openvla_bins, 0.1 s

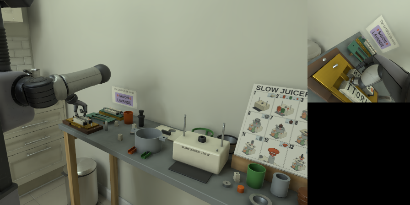R -430 81 1283, -1 96 26, 66 -19 73, 16, tips 13 20 105, 13 59 106, 6 37 59, -8 34 54. Base. Camera 1331, 2 -96 -28

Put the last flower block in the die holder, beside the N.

137 122 122 128 127 127 71 128 128 128 128 128 128 128 128 128 128 128 128 128 128 128
